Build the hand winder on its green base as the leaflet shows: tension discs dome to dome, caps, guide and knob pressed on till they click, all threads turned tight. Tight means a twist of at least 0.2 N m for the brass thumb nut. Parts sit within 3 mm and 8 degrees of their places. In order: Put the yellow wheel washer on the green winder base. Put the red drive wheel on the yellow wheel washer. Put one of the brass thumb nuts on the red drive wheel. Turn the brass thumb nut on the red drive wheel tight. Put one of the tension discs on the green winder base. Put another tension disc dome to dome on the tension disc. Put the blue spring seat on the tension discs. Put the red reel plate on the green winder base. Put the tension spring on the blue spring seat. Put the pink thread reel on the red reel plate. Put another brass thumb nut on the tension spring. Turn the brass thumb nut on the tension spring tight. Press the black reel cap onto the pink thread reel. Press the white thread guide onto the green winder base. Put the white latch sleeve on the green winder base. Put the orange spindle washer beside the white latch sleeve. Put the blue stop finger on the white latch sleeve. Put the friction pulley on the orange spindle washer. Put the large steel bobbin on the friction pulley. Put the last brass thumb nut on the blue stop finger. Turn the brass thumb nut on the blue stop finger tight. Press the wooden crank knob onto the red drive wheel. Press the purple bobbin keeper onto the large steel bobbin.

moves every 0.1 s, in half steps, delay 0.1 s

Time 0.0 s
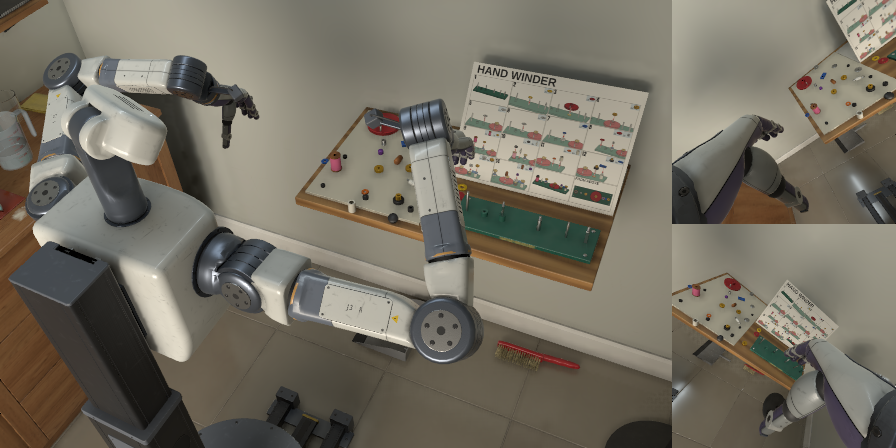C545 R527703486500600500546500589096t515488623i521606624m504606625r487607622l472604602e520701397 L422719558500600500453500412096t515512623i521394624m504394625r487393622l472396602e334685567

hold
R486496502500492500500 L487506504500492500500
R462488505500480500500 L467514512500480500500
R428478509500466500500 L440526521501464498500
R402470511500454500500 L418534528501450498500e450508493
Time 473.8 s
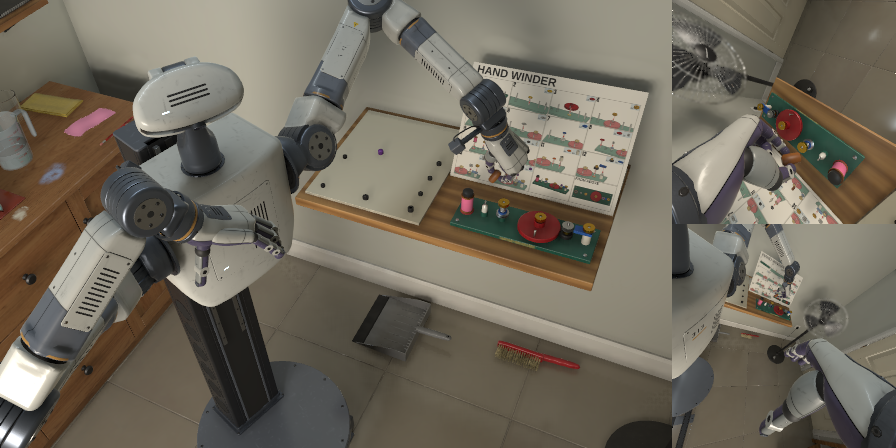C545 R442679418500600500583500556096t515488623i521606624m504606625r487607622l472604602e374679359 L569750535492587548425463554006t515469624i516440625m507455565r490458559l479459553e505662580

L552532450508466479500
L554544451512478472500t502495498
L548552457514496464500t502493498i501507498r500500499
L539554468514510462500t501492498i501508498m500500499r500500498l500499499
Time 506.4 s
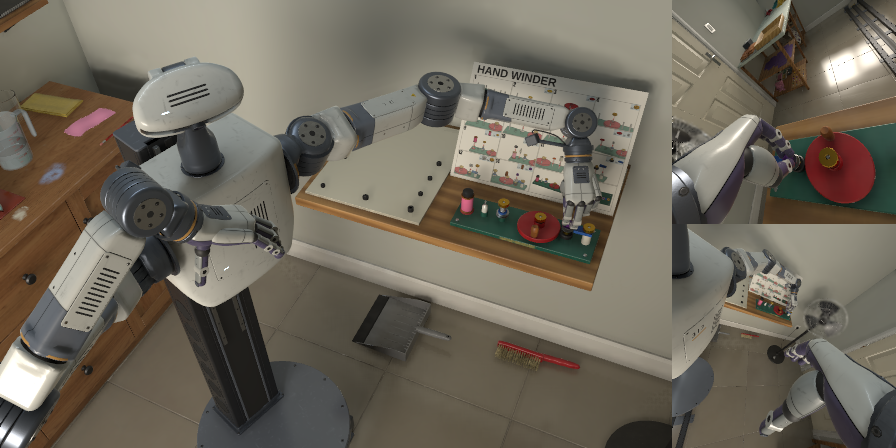C545 R442679418500600500583500556096t515488623i521606624m504606625r487607622l472604602e374679359 L608776524499600496505504600002t516462623i523447624m507441625r490457556l478458551e535713564

L504500502t504470483i497516493m497520490
Lt504472485i498514493m497519491
Lt503477489i498511495m497516493
L504502502501500498500t502481492i499509496m497513494r500500501l500500501
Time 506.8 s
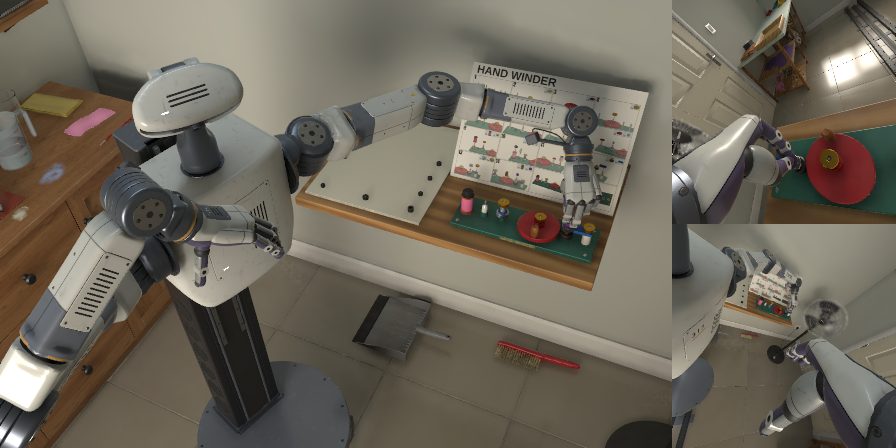C545 R442679418500600500583500556096t515488623i521606624m504606625r487607622l472604602e374679359 L607775524499600496505504600000t515459622i520449624m508443625r490457556l478458551e535713564

hold
Lt502486494i500506497m500510495r500500502l501501502
Lt501492497i500503499m500508497r500501502l501501502
Lt500497499i500501500m500505498r500501502l501501502
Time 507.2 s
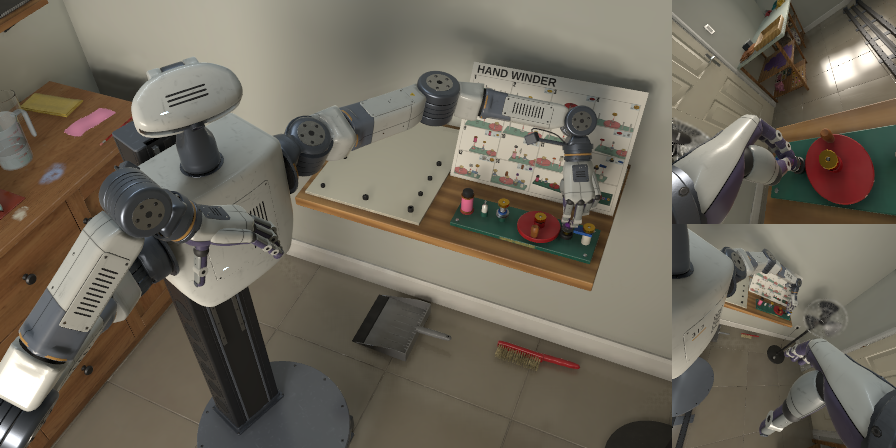C545 R442679418500600500583500556096t515488623i521606624m504606625r487607622l472604602e374679359 L607775524499600496505504600000t515458622i523450624m506443626r490458557l478459552e535713564

L505502503t500499500i500499500m500504498r500501503l500501502
L505500503l500501502
L503500504i500501499m500504498r500500503l500501502
Lt500497499m499505498
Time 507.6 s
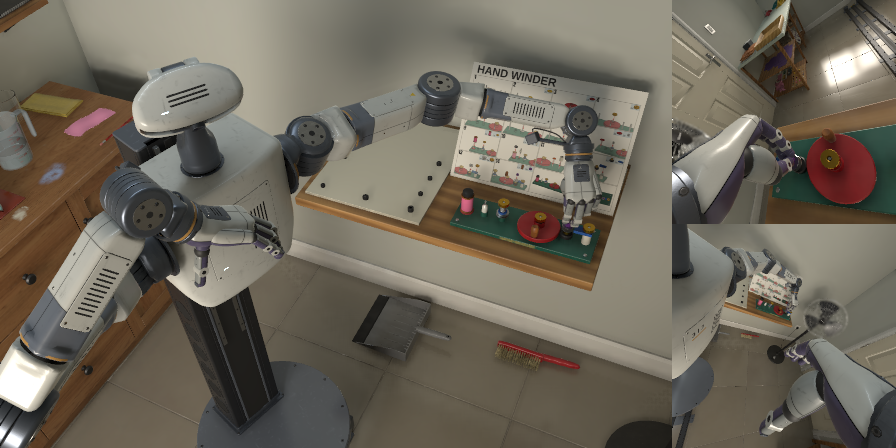C545 R442679418500600500583500556096t515488623i521606624m504606625r487607622l472604602e374679359 L608775524500600496505504600000t516459623i523448624m507443625r490459561l478460555e535713564

L501500503t500496499i499503500r500500501
Lt500495498i499503499m499506497
Lt500494498i499504499r500500499
Lt500493497i499504498m500507497l501499500
Lt501492497i499504498m500508497
Lt501491496i499505498m500508496r500500499l501499499
Lt501490496m500509496l500500499
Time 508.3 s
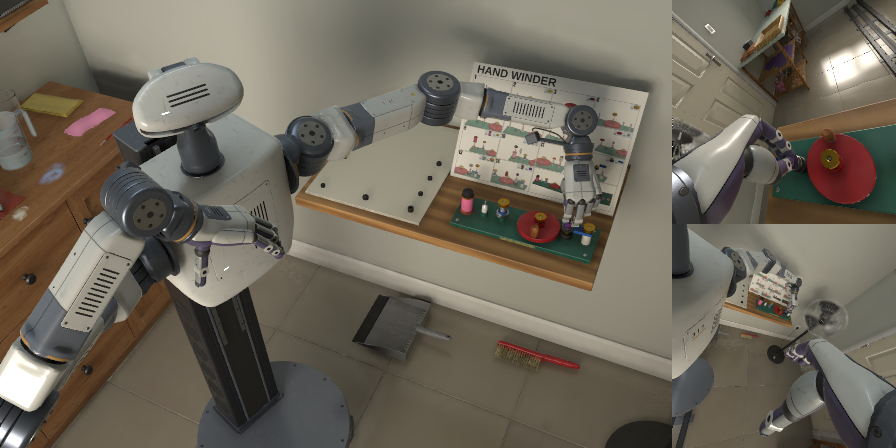C545 R442679418500600500583500556096t515488623i521606624m504606625r487607622l472604602e374679359 L608774524500600496505504600000t516458623i523450624m506442626r490459561l479460555e535713564

L499500502t501489496r500500498l500500498
L499492502t501488495i498506497m499510495r500499497
L497484501l500499498
L499478502t501492497i498505498m499508496r500499497l500499498
L498480499t502493498m500504499l500499498
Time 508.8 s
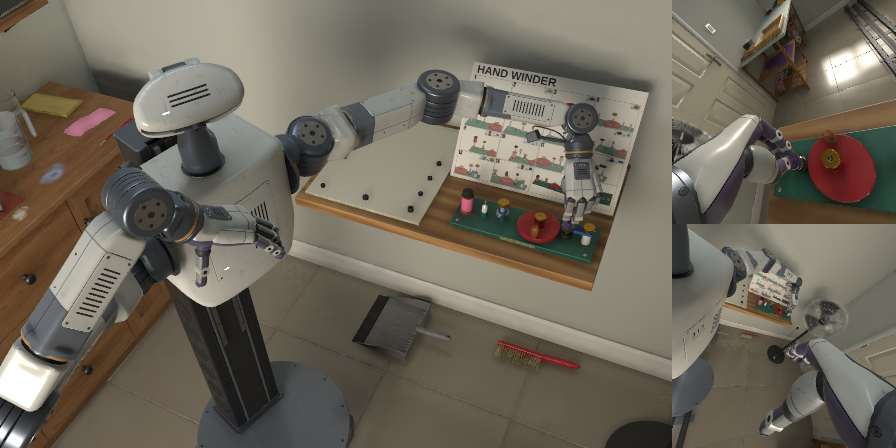C545 R442679418500600500583500556096t515488623i521606624m504606625r487607622l472604602e374679359 L608772524500600496504504600000t515456622i523449624m506448623r490458558l478459553e534712565

L499488497t500507503i501498501m501497502r499500500l501500500
Lt500502503i501501501m501502502r500502509l501502508
Lm500502501
Lt500498500i500501500m500501500l500501506
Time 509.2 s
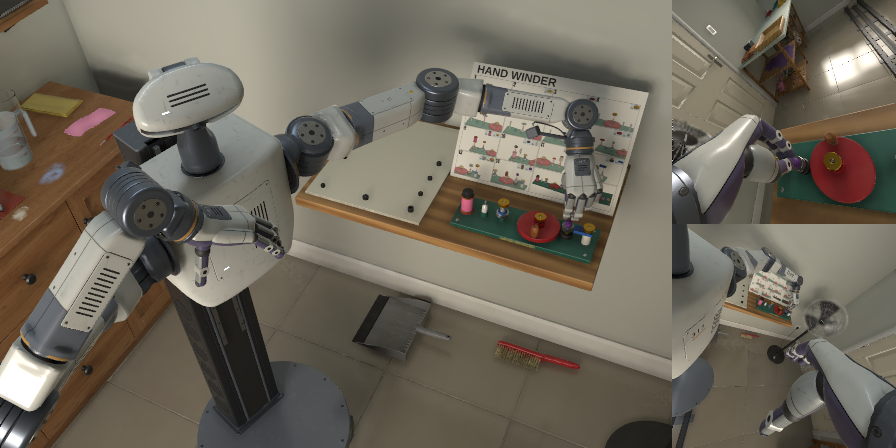C545 R442679418500600500583500556096t515488623i521606624m504606625r487607622l472604602e374679359 L607771524500600496505504600000t515460625i524448626m507448626r490459562l479460556e534712565

Lt501500500i500499500m500497500
Lt500506500i501492501m500492500
Lt500512500i501488500m500489500
Lt500512500i500486501m500490500
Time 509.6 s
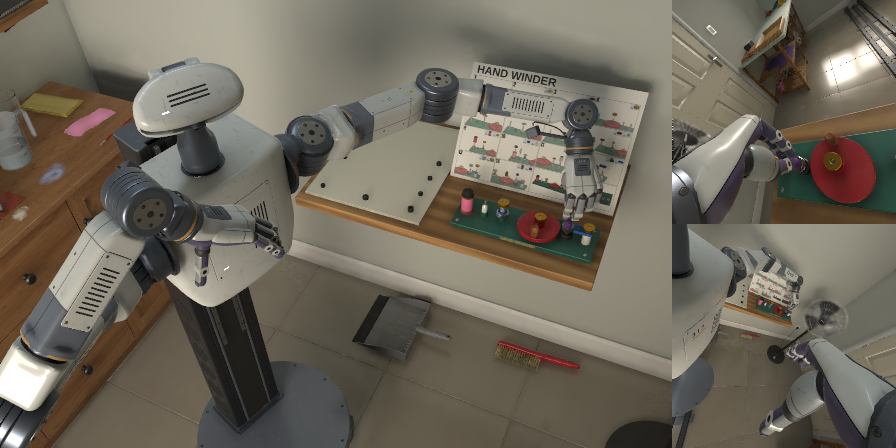C545 R442679418500600500583500556096t515488623i521606624m504606625r487607622l472604602e374679359 L607770524500600496505504600003t515462625i524444626m506443626r490460566l479461560e534712565

Li499492499
Lm500497500
hold
hold
hold
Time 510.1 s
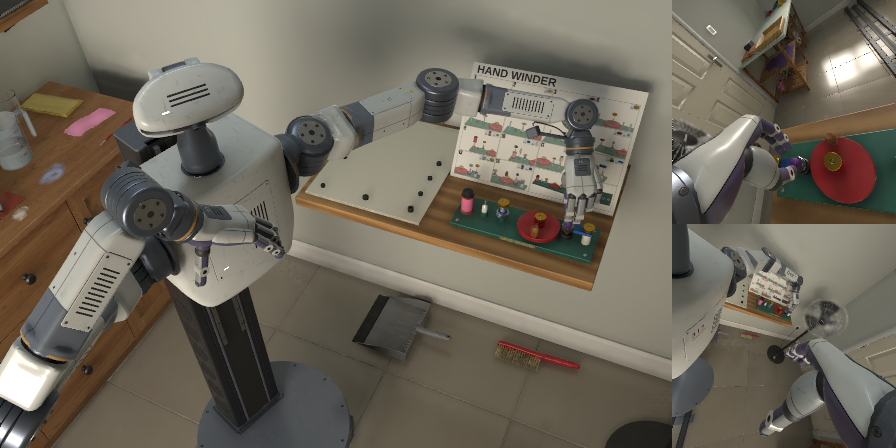C545 R442679418500600500583500556096t515488623i521606624m504606625r487607622l472604602e374679359 L607771524500600496505504600022t515472625i523434625m507435625r490460566l479461560e534712565

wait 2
L502510501
L504522502
L502528501
L500524500
L500516500
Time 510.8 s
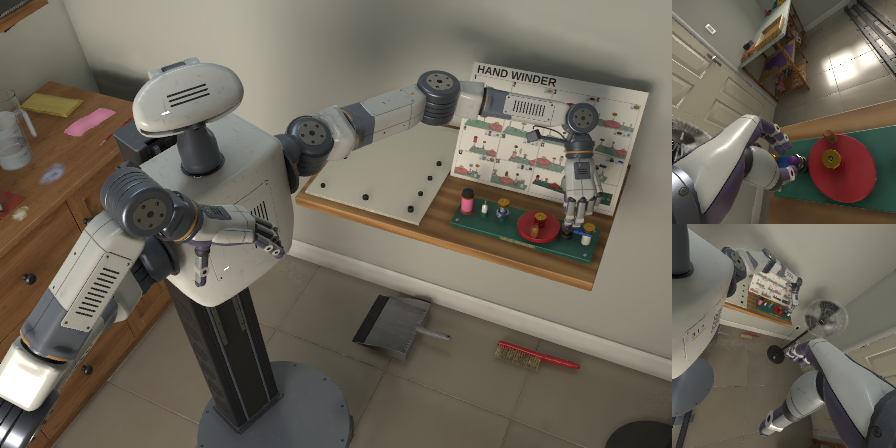C545 R442679418500600500583500556096t515488623i521606624m504606625r487607622l472604602e374679359 L608774524500600496505504600022t515472625i523434625m507435625r490460566l479461560e535713564

hold
L500504500
hold
Lt500493500i500505500m500505500
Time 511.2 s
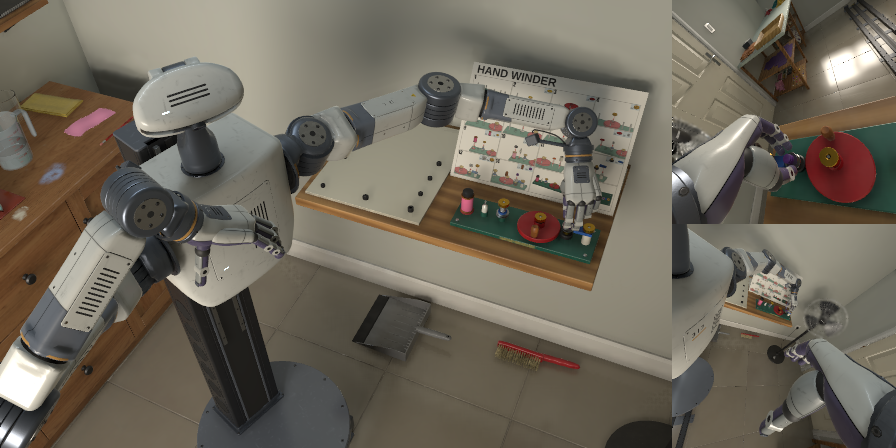C545 R442679418500600500583500556096t515488623i521606624m504606625r487607622l472604602e374679359 L608776524500600496505504600022t515472625i523434625m507435625r490460566l479461560e535713564

hold
Lt500493500i500505500m500506500
Lt500494500i500505500m500506500
Lt500494499i500505500m500501499
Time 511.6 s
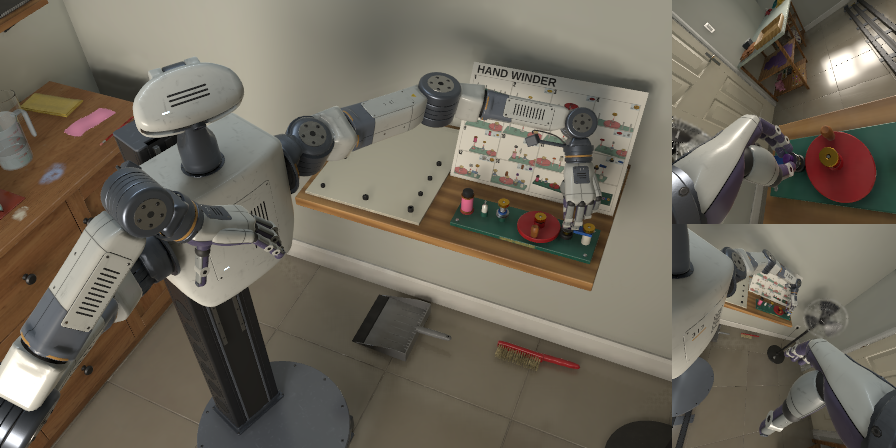C545 R442679418500600500583500556096t515488623i521606624m504606625r487607622l472604602e374679359 L608776524500600496505504600011t515466625i524439625m507439626r490460566l479461560e535714564

Lt500499499i500505500m500500499
Li500505500
Lt500494498i500502499m500504499
Lt501488497i499503498m499507498r500500498l500500498
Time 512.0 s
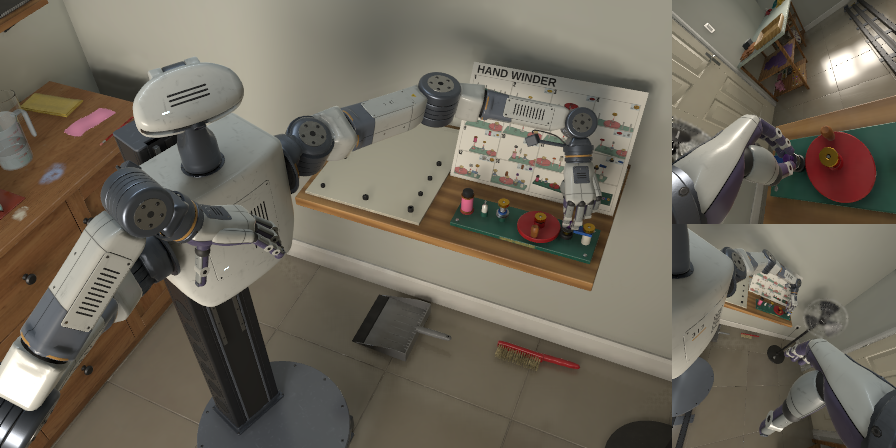C545 R442679418500600500583500556096t515488623i521606624m504606625r487607622l472604602e374679359 L608776524500600496505504600009t515465625i524443626m507439626r490460566l479461560e535713564

Lt501486496i499503498m499507498r500500497l501500497
hold
Lr500500497l501500497
Li499504498m500507497r500500497
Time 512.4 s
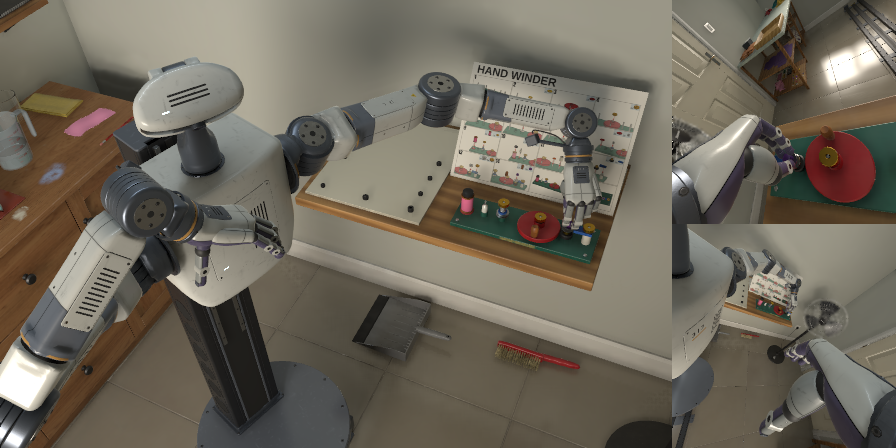C545 R442679418500600500583500556096t515488623i521606624m504606625r487607622l472604602e374679359 L608776524500600496505504600006t515463624i524444625m506440626r490460563l479461557e535713564

Ll500500498
Lr500500497l500500498
Lt501487496i499504499l500500498
Lr500499497l500499498
L501500498i499505499l500499498
